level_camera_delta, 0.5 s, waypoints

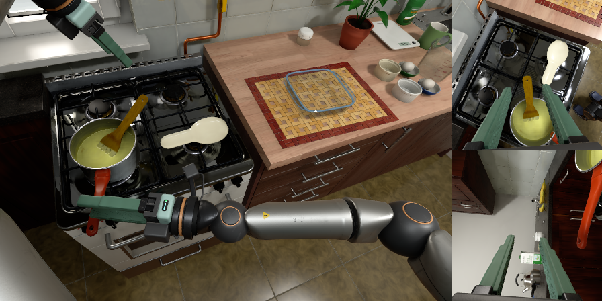R -183 430 168, -99 5 9, 5 100 0, 40. L -195 352 470, 27 91 32, 76 0 -65, 50. Camera 673, 7 82 57, 100 -9 0

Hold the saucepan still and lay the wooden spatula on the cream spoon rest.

R500608501 L499608500
